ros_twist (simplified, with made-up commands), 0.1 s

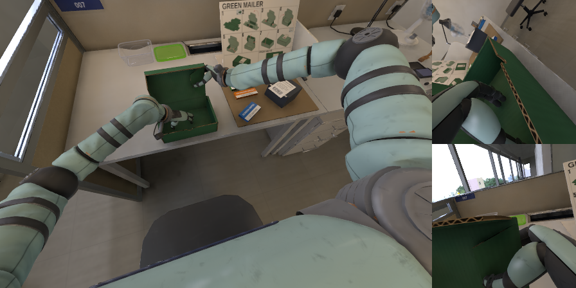R 641 -96 145, 13 84 -52, 99 -15 0, 39, tips 14 12 105, 18 64 105, 4 64 105. L 535 -4 15, 21 2 -98, -18 98 -2, 71, tips 12 2 104, 18 -81 106, 3 -81 106. Base. Head -16 53. Camera 150 -21 552, 42 -17 -89, -28 -96 5

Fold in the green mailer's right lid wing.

right_twist: {linear: {x: 0.000, y: 0.000, z: 0.000}, angular: {x: 0.00, y: 0.00, z: 0.00}}
right_gripper: {position: 0.035}
right_thumb: {thumb_x: -0.002, thumb_y: 0.010, thumb_z: 0.002}
right_index: {index_x: 0.000, index_y: 0.000, index_z: 0.000}
right_middle: {middle_x: 0.000, middle_y: 0.000, middle_z: 0.000}
left_twist: {linear: {x: 0.002, y: 0.004, z: -0.001}, angular: {x: 0.00, y: 0.00, z: 0.00}}
left_gripper: {position: 0.067}
left_thumb: {thumb_x: 0.000, thumb_y: 0.000, thumb_z: 0.000}
left_index: {index_x: 0.000, index_y: 0.000, index_z: 0.000}
left_middle: {middle_x: 0.000, middle_y: 0.000, middle_z: 0.000}
cmd_vel: {linear: {x: 0.000, y: 0.000}, angular: {z: 0.00}}
head: {pan: 0.00, tilt: 0.00}
